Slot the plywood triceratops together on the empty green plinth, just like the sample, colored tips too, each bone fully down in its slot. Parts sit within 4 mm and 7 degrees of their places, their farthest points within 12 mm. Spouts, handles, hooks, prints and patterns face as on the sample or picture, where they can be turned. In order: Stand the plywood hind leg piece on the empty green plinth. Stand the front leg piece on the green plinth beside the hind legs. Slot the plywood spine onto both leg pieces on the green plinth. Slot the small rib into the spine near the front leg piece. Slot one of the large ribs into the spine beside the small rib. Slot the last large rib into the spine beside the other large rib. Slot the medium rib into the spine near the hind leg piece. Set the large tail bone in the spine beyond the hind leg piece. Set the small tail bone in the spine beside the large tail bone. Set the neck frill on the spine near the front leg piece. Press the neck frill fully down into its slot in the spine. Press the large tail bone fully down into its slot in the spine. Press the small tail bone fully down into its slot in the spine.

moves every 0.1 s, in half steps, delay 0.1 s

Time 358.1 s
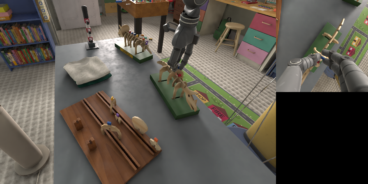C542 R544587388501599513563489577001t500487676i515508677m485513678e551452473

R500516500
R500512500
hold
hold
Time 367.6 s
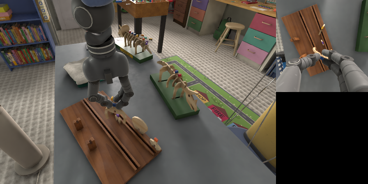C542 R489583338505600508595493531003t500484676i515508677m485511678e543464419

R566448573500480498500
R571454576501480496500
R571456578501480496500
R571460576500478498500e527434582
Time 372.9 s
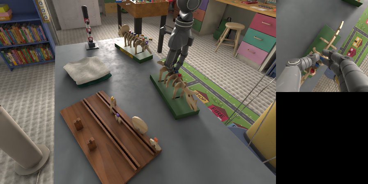C542 R542591395500599511563491577003t500483676i515508677m485510678e553453480

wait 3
R501508504
R500504502t500502500m500496499
Rt500501500m500499500
R500504502t500499500i500501500m500501500
Rt500498500i500503500m500502500
Rt500497500i500504500m500504500
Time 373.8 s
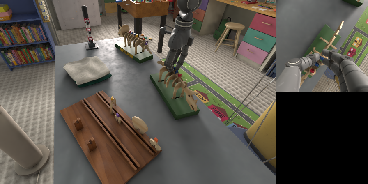C542 R542591395501599511563491577005t500482676i515509677m485511678e553453480

Rt500497500m500503500
hold
hold
hold
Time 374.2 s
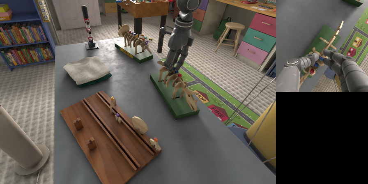C542 R542592395501599511563491577011t500479676i515512677m485514678e553453480

Rt500502500i500501500m500501500
Ri500505501m500503500
Rm500504500
Rt500501500m500503500
R500498502t500498500i500505500m500504500
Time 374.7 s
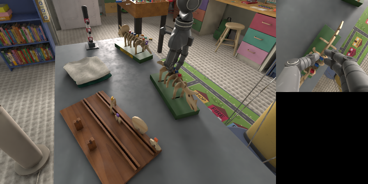C542 R542592395501599511563491577014t500480676i515516678m485517678e553453480

R500480502i500504500
R495462497500498500500
R469454482500486500500
R437458465500472500500e502466463
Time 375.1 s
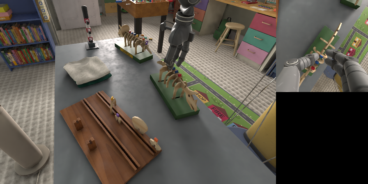C542 R540585394500599511560491579019t500479676i515520678m485520678e554450480

R411476451500462500500e491474443
R401496445500458500500e483490434
R399510445498456500500e480502433
R400516447498454502500
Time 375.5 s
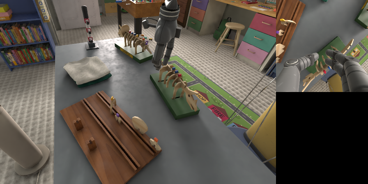C542 R521582383498599511535491593019t500478676i515520678m485520678e551447467

R400520447498454502500
R400520447498456502500e475540444
R400524447498456502500e474546442
R402528449498456502500
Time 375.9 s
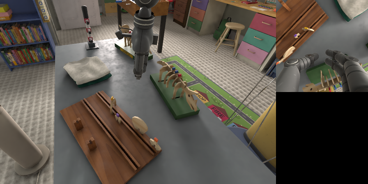C542 R500586372495600509504492600019t500478676i515520678m485520678e546453454

R409528451498460502500
R418530457498464502500e481550451
R432534464498468502500e481556461
R445538474498474502500
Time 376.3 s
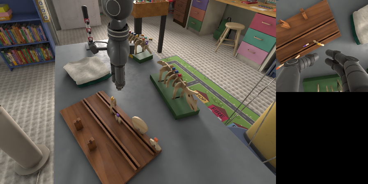C542 R483592362494600506477492597019t500478676i515520678m485520678e542462441

R463540482498484502500
R482544492498492502500
R494530499
hold
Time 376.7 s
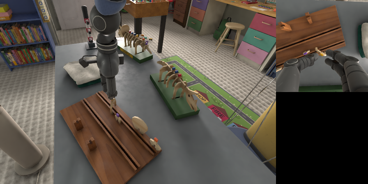C542 R477600359493600505469493595019t500478676i515520678m485520678e541468437

R500500502500500502500
hold
hold
hold
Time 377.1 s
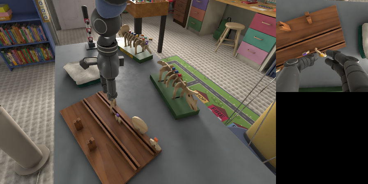C542 R477599359492600506469492595019t500478676i515520678m485520678e541468436

hold
hold
hold
R502500502
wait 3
R500510502498498500500
R502520502498496500500t500503500i500497500m500497500
R503528503498496500500t500502500i500498500m500498500
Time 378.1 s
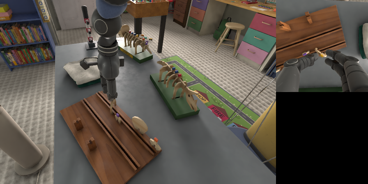C542 R477601359492600505468493595018t500479676i515520678m485520678e541469437

R502526502t500502500i500498500m500498500
R500524502t500502500i500499500m500499500
R500518500t500499500i500501500m500501500
R500512502t500502500i500498500m500498500
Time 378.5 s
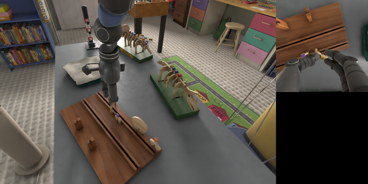C542 R477606359492600504467493594014t500481676i515518678m485518678e540472437

Rt500500501i500499500m500499500
hold
Rt500503500i500497500
Rt500506500i500496500
Ri500496500
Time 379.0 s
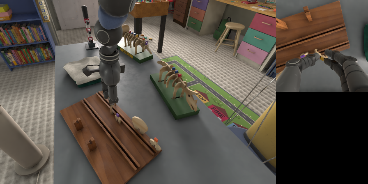C542 R477606359492600504467493594011t500483677i515516678m485517678e540472437

Rt500505500i500496500
Rt500499499i500496500
Ri500496500m500499500
Ri500496500
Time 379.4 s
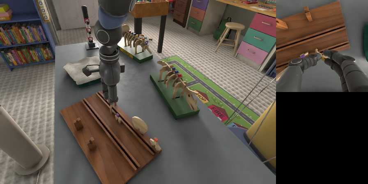C542 R477606359492600504467493594007t500486677i515511678m485518678e540472437

Rt500502500i500501500
Rt500505499i500499499m500497499
hold
hold
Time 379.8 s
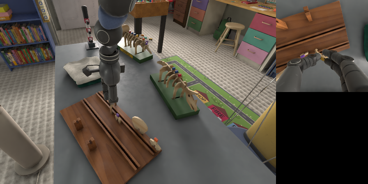C542 R477606359492600504467493594005t500486676i515509677m485518678e540472437

hold
R500500502
R500498502
hold
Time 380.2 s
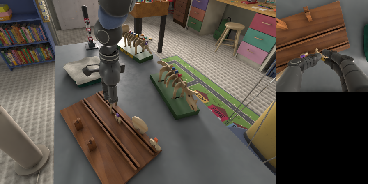C542 R477606359492600504467493594003t500487676i515509677m485518678e540472437

Rt500503499
Rt500502499
hold
hold
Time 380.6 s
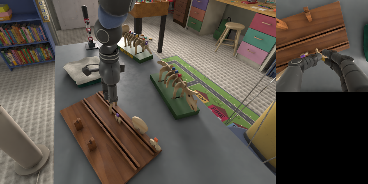C542 R477606359492600504467493594002t500488676i515509677m485517678e540472437

R503480503t500501500
R510456506500504500500
R532436521500514500500
R558430538500526498500
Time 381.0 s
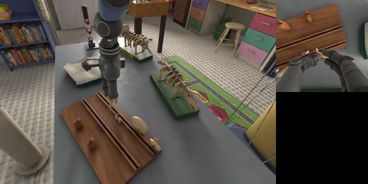C542 R480598361492600505471493596002t500488676i515509677m485517678e541467441

R573430551500534498500
R582438555502538498500e521454573
R585444558502540498500t500502499i500499500e523458573
R587446558502542498500m500497499e523464575
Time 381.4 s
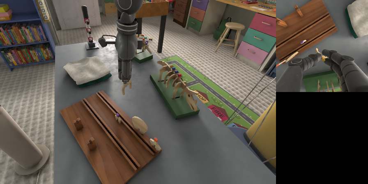C542 R496585371493600507497493600002t500488676i515509677m485517678e545458457

R588450560502542498500t500503499e525468574
R590452559501542496500i500499500m500496499e527472572
R590456559501544496500t500503499e533456564
R590460561501544496500i500499500e538446557
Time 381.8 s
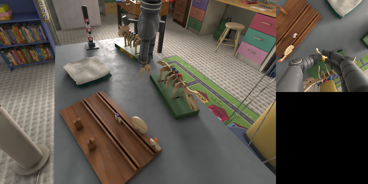C542 R514574384496600508527493596001t500489676i515508677m485517678e551451473

R592470561501544496500t500503499e536460559
R590484559501542496500i500499500e531484565
R578502552501538496500
R561518543502530498500m500495499
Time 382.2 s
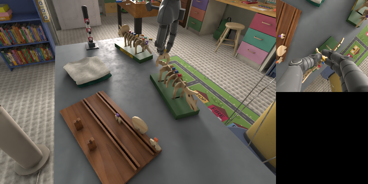C542 R532570395499600509553493584001t500489676i515507677m485517678e558446486

R544542533502522498500
R534556523501516496500m500496499
R519560512t500502499i500501500m500497499
R507552505502504500500e487524495
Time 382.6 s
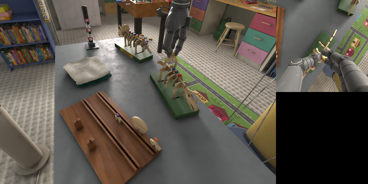C542 R539579401502600510563491577000t500489676i515507677m485517678e557453491

R502534502e492510492
R500512500500500500500
hold
hold
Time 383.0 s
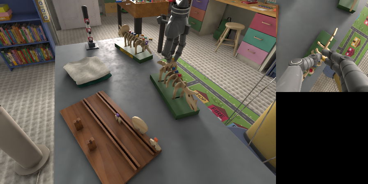C542 R539583401502599510563491577001t500489676i515507677m485517678e556454490

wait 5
R500504498
hold
hold
hold
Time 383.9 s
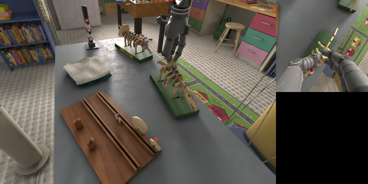C542 R539583400502599510563491577001t500489676i515507677m485517678e556454489

R498502502500498500500
R498504502500494498500
R500506500500492498500
R500508500500492498500
R500506500500494500500
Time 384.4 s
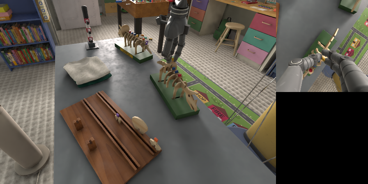C542 R539584400503599510560490579001t500489676i515507677m485517678e556455489

R498506500500494500500
R500508500500494498500
R500510500500494498500
R500514500
